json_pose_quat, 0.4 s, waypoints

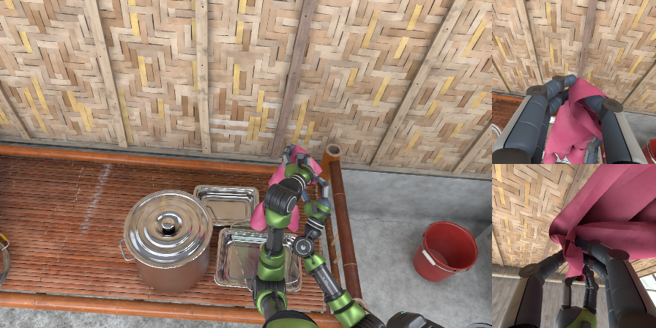R 693 107 579, 91 21 35, 0 85 -52, 2, tips 0 -9 144, 12 10 145, -12 11 146. L 719 183 678, 97 8 -22, 9 -100 0, 0, tips 0 5 146, 12 -5 147, -12 -3 148. Camera -176 384 1783, 60 -3 -80, 4 -100 7
{"right": {"position": [0.693, 0.107, 0.579], "rotation": [0.807, -0.229, 0.524, -0.148], "gripper": 0.002, "thumb": [0.000, -0.009, 0.144], "index": [0.012, 0.010, 0.145], "middle": [-0.012, 0.011, 0.146]}, "left": {"position": [0.719, 0.183, 0.678], "rotation": [0.026, -0.782, -0.036, -0.622], "gripper": 0.000, "thumb": [0.000, 0.005, 0.146], "index": [0.012, -0.005, 0.147], "middle": [-0.012, -0.003, 0.148]}}

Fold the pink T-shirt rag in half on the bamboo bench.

{"right": {"position": [0.693, 0.106, 0.579], "gripper": 0.000, "thumb": [0.000, 0.014, 0.130], "index": [0.012, -0.010, 0.136], "middle": [-0.012, -0.009, 0.136]}, "left": {"position": [0.719, 0.182, 0.679], "thumb": [0.000, -0.025, 0.126], "index": [0.012, 0.020, 0.134], "middle": [-0.012, 0.022, 0.133]}}
